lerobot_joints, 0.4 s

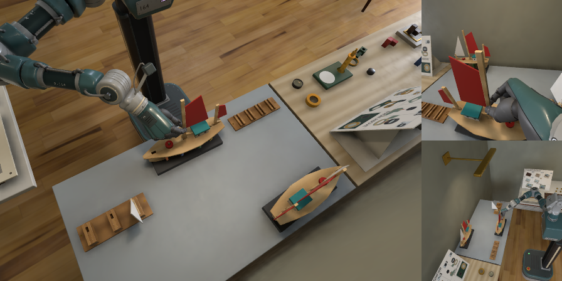R joints 72 70 -78 120 62 -40 79, 536 -131 166, 8 63 -77, 99 -12 0, 0, tips 16 41 125, 16 57 125, 7 45 63, -10 43 56, -22 41 51. Torso joints 636. Base. Camera 874 -294 825, -34 29 -89, 55 83 6
{"j1.pos": 71.8, "j2.pos": 70.1, "j3.pos": -77.8, "j4.pos": 119.7, "j5.pos": 62.2, "j6.pos": -39.6, "j7.pos": 79.1, "grip.pos": 0, "thumb_x.pos": 16.2, "thumb_y.pos": 41.2, "thumb_z.pos": 124.6, "index_x.pos": 16.3, "index_y.pos": 57.0, "index_z.pos": 125.0, "middle_x.pos": 6.8, "middle_y.pos": 45.1, "middle_z.pos": 62.8, "ring_x.pos": -10.0, "ring_y.pos": 43.3, "ring_z.pos": 55.7, "little_x.pos": -21.8, "little_y.pos": 41.4, "little_z.pos": 51.0, "t1.pos": 635.9, "forward.pos": 0.0, "left.pos": 0.0, "turn_left.pos": 0.0}

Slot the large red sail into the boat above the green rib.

{"j1.pos": 70.1, "j2.pos": 70.2, "j3.pos": -78.5, "j4.pos": 118.8, "j5.pos": 61.9, "j6.pos": -36.7, "j7.pos": 77.5, "grip.pos": 0, "thumb_x.pos": 16.4, "thumb_y.pos": 52.2, "thumb_z.pos": 120.6, "index_x.pos": 17.9, "index_y.pos": 46.2, "index_z.pos": 121.1, "middle_x.pos": 6.8, "middle_y.pos": 44.5, "middle_z.pos": 62.9, "ring_x.pos": -10.3, "ring_y.pos": 42.8, "ring_z.pos": 55.8, "little_x.pos": -21.2, "little_y.pos": 40.8, "little_z.pos": 51.0, "t1.pos": 635.8, "forward.pos": 0.0, "left.pos": 0.1, "turn_left.pos": 0.0}
